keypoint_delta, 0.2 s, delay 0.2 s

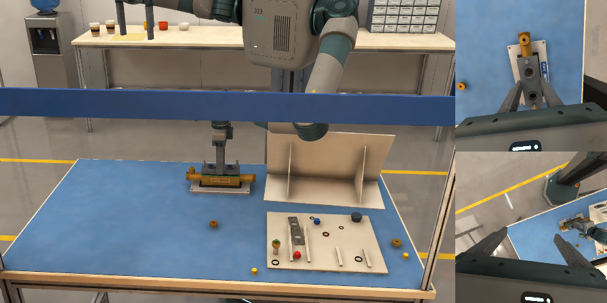R -340 371 1705, 0 100 0, 83 0 -55, 128. L -28 808 1467, 0 100 0, 8 0 100, 50. Base. Camera 889, 0 45 89, 100 0 0

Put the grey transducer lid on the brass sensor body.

R500500500 L500508501499499491500499507 B500500500
